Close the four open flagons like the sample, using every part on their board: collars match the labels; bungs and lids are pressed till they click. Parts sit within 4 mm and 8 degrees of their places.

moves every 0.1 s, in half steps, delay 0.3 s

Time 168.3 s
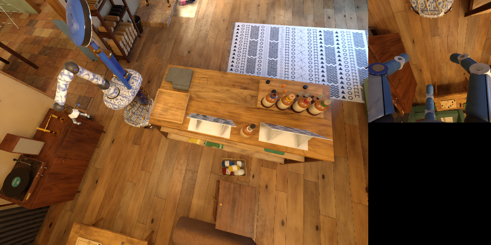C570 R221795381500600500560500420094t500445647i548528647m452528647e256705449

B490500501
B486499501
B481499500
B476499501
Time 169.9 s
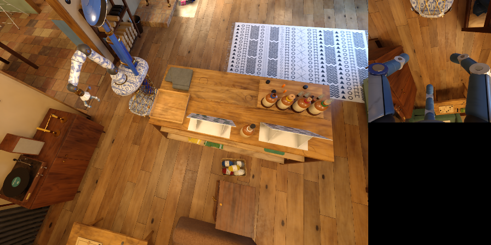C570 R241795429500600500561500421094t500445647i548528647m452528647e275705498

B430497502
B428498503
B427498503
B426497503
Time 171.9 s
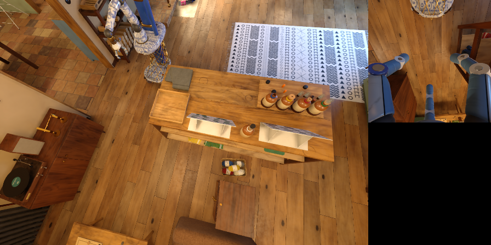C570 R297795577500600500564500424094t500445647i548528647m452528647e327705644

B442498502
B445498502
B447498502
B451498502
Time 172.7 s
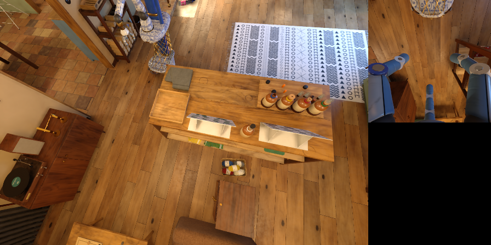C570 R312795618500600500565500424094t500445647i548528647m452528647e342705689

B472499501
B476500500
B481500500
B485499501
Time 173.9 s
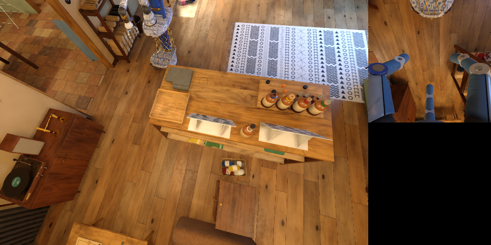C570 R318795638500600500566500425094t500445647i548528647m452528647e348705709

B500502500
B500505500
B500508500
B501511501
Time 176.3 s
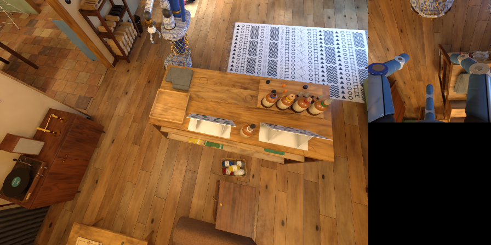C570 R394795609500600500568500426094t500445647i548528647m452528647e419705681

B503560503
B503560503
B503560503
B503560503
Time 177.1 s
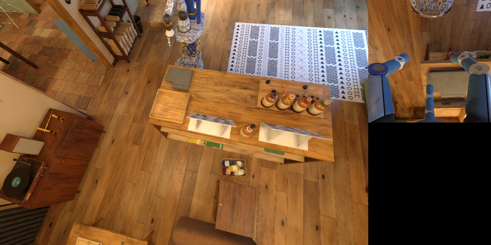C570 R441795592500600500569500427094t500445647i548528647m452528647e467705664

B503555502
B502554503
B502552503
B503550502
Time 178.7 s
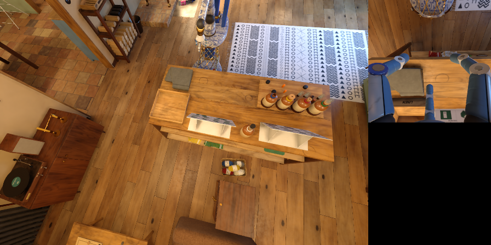C570 R514795566500600500571500429094t500445647i548528647m452528647e538705639

B501510501
B500507500
hold
B500502500
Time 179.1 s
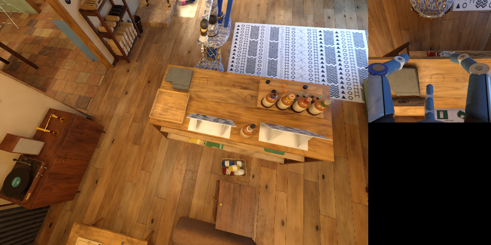C570 R520795564500600500571501429094t500445647i548528647m452528647e544705637

B501504500
B501508500
B501511500
B502515500
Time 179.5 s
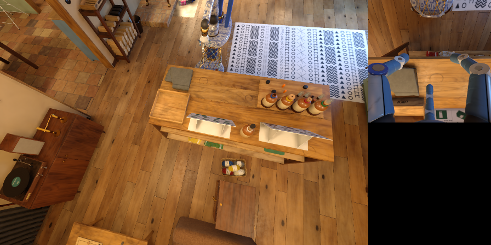C570 R521795564500600500571500429094t500445647i548528647m452528647e546705636

B503518500
B503522500
B503525501
B503529501
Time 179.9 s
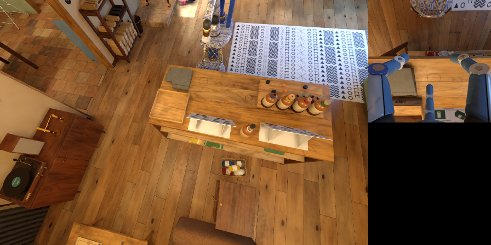C570 R527795561500600500571500429094t500445647i548528647m452528647e552705634

B504532500
B504535500
B504538500
B505542500
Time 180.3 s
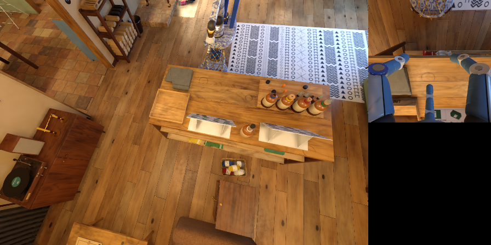C570 R540795556500600500571500429094t500445647i548528647m452528647e563705630

B506544500
B505547502
B505550501
B506553500
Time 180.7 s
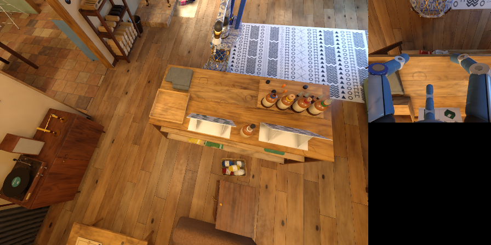C570 R553794552501600499570499429094t500445647i548528647m452528647e579705623

B507553500
B507554500
B507556500
B507557500
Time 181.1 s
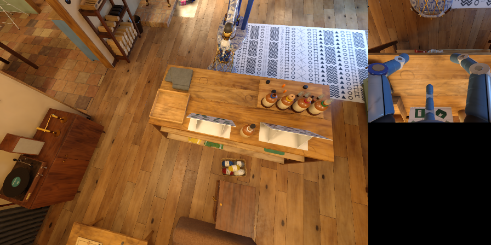C570 R574794543500600500571500429094t500445647i548528647m452528647e599705613

B507559500
B508563498
B506562501
B505561502
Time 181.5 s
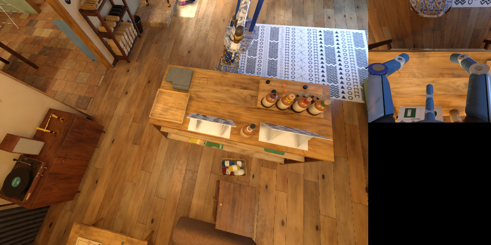C570 R599796529500600501571501429094t500445647i548528647m452528647e622705606

B506561502
B506562502
B506563502
B507562501
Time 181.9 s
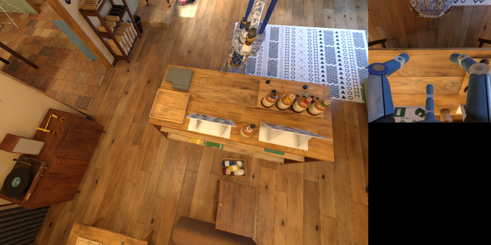C570 R622795522500600501571501429094t500445647i548528647m452528647e647704599

B507561498
B508561499
B508561500
B509560500
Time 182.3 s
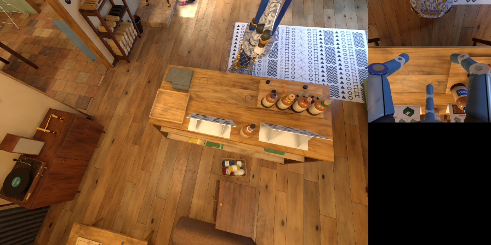C570 R646795513500600500571500430094t500445647i548528647m452528647e672704591

B509558500
B508557500
B507555500
B506553501
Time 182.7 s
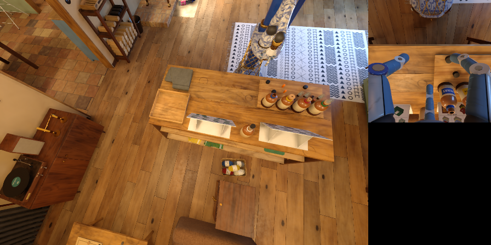C570 R670795504500600500571500430094t500445647i548528647m452528647e696704581

B506551501
B506550500
B506547500
B505544500
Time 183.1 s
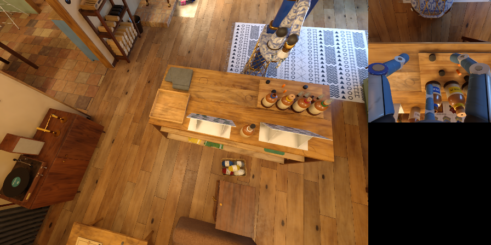C570 R692795495500600500571500430094t500445647i548528647m452528647e717704573

B505541500
B505539500
B504536501
B504532501
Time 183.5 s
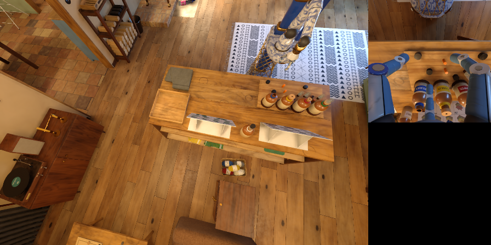C570 R712795487500600500571500430094t500445647i548528647m452528647e735704566

B503529500
B503526500
B503523500
B503519500
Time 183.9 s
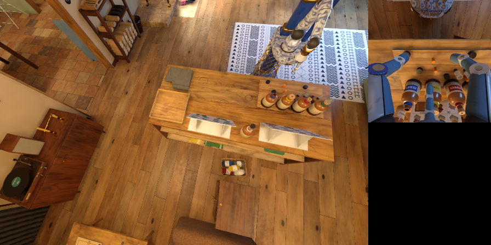C570 R724795482500600500571500430094t500445647i548528647m452528647e748704561

B502515500
B501512500
B501508500
B500505500
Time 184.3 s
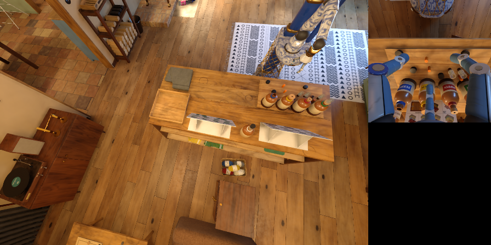C570 R731795480500600500571501430094t500445647i548528647m452528647e756704557

hold
hold
hold
hold
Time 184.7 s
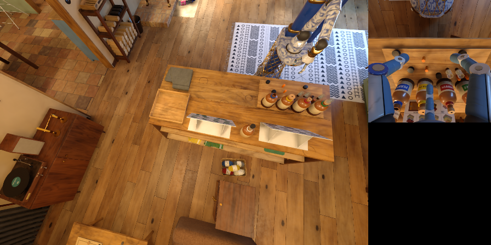C570 R733795479500600500571500430094t500445647i548528647m452528647e758704557

hold
R501502504
B504502500
B512505500
B521508500
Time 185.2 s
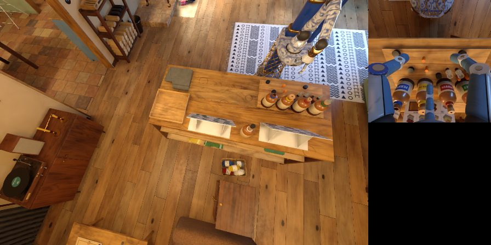C570 R733795479500600500571500430094t500445647i548528647m452528647e758704557

B529511500
B535514500
B538516500
B539516499
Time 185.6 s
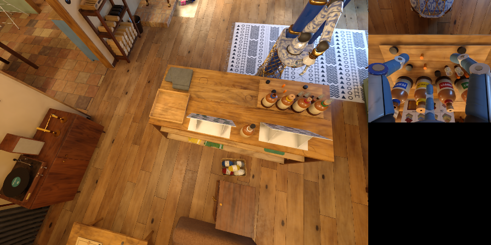C570 R734795471500600500571500430094t500445647i548528647m452528647e759704548

B538515499
B533513500
B526511500
B519508500
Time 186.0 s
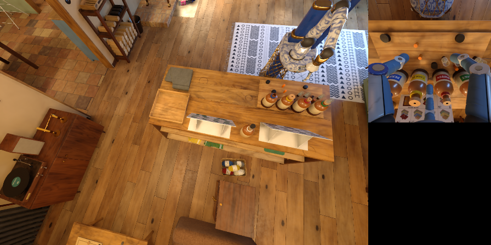C570 R736795453500600500571500430094t500445647i548528647m452528647e762704531

hold
hold
hold
hold
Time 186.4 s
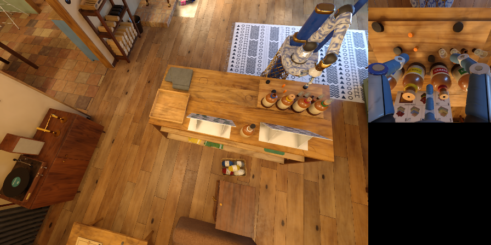C570 R738795444500600501571501430094t500445647i548528647m452528647e763704522

hold
hold
R511502500500502500500t500502500i499499500m501499500
R521506494500504500500t500507500i494497500m506496500
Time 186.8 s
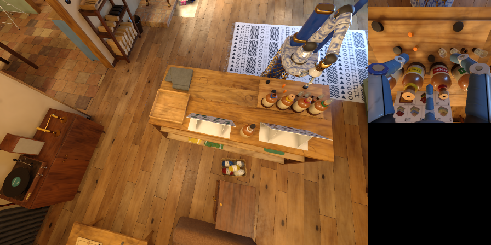C570 R737795445500600500571500430094t500445647i548528647m452528647e763704522

R539528483500506500500t500512500i490494500m510494500
R554552478500508500500i490494500m510494500
R562570472500508500500t500511500i490494500m510494500
R564576472497506499500t500512500i489494500m510494500
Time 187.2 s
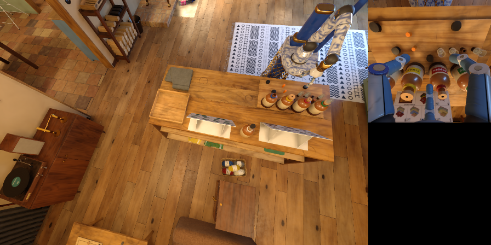C570 R742797443500600500569501428083t500451647i543525647m457525647e763704521

R567578473497506499500t500512500i489494500m511494500
R565578473497506499500t500504499i495497499m505497499
R558574474497506499500t500516495i481489493m520489493
R550568479t500503500i497498500m503498500
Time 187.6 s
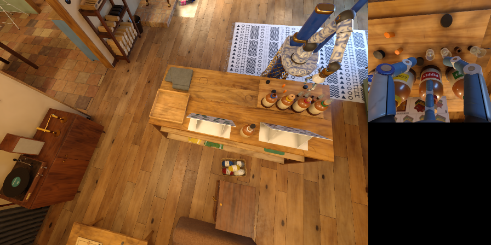C570 R757815436500600501565501424052t500467647i529517647m470517647e764707510

R532552488497502499500t500509498i490494497m510494497
R516534496t500495502i506503503m495503503
R505516502
R501506504500500500500
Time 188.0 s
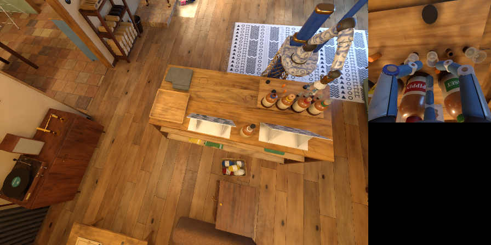C570 R765827431500600500563500422034t500474645i521512645m478512645e765711499

Rm497502501
hold
hold
hold
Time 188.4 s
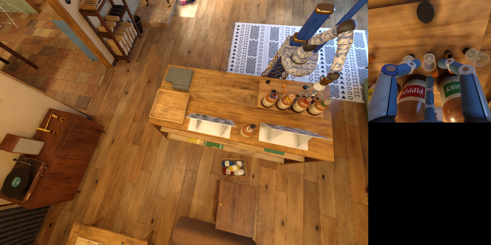C570 R766829431500600500563500422042t500470646i525514647m475514647e765712498

hold
R501500504
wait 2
R500502504
hold
R501510504t500504500i495498500m504497500
R501524504
R500532504t500504500i495498500m504497500
R500530504t500504500i495497500m505498500
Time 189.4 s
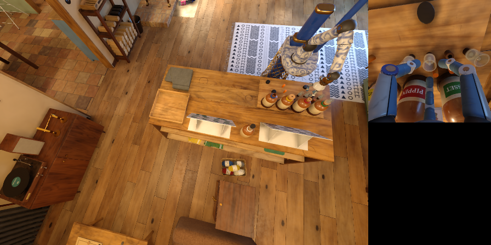C570 R766829432500600500563500422042t500471646i525514647m475515647e765712498

R501522504t500504500i496497500m505498500
Rt500504500i496497500m505498500
Rt500501500i497498499m503498499
Rt500505498i492495496m508495496
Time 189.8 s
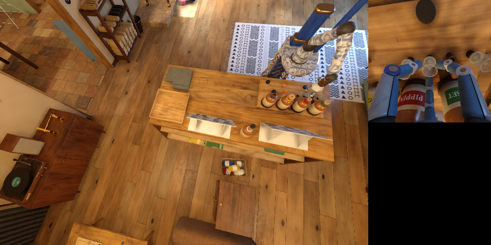C570 R765835432500600500563500422031t500476646i520512647m480512647e765714494

Rt500509496i487493493m513492493
Rt500511495i486492492m515492492
R499502503i486493493m514492493
hold
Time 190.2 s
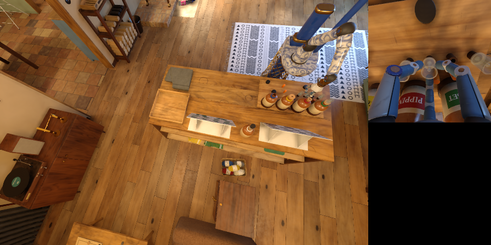C570 R766835432500600500563500422029t500477647i519511647m480511647e765714494

hold
R501482504
R501458504
R501428502500502500500
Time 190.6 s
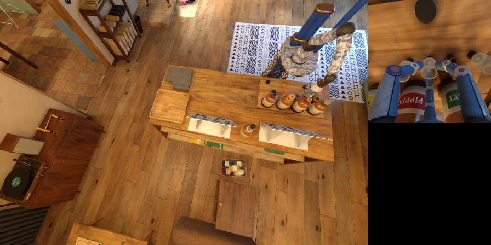C570 R765835432500600500563500422028t500477646i518511646m481511646e765714494

R497406499500506500500
R491396493500510500500
R484394485500514500500
R473402469500518500500
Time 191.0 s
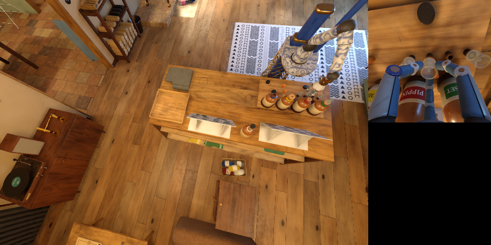C570 R765824432500600500562500422028t500477646i518511646m481511646e765710502

R463412458500518500500
R452428446502518499500
R444442436502520499500
R436456428500520500500
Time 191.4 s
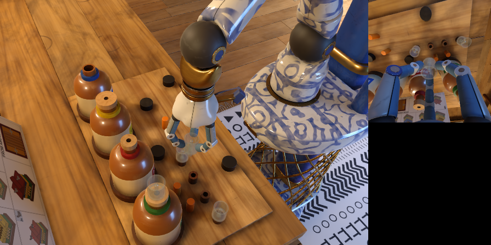C550 R506638355499600499475499403028t500477646i518511646m481511646e567543407

R401464498499518502500
R414474499499518502500
R434484498500516500500
R465502501500510500500
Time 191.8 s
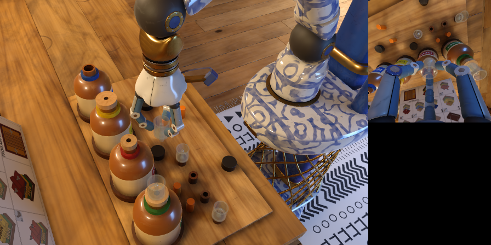C550 R487626354500600500462500408028t500477646i518511646m481511646e555549402

R488518502499506502500
R501516503
hold
hold
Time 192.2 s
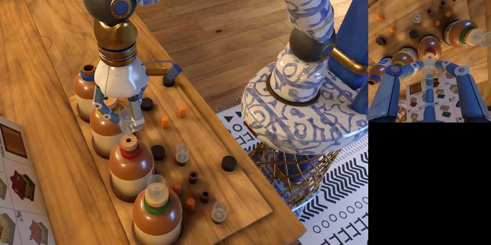C550 R475624353501600500454500411028t500477646i518511646m481511646e548554399

hold
R502504501503500499500
R503508499
R503508499503500499500
R504506502
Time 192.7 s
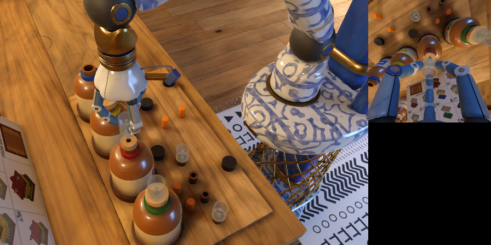C550 R475626353500600500453500412028t500477646i518511646m481511646e548554398

R504510502
R504516502
R504524502
R504528502
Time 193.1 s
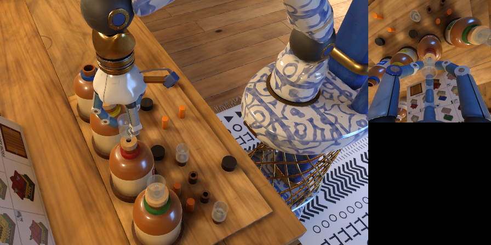C550 R475627353501600502453502412028t500477646i518511646m481511646e547555397

R504528502
R503524503
R503514503
R504506502
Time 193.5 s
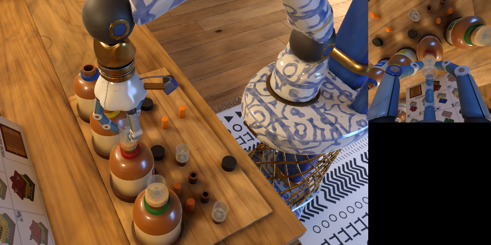C550 R475632353501600502453502412028t500477646i518511646m481511646e547556397

hold
hold
Rt500505498i493497497m507496497
R503504503t500501500i499500500m501500500
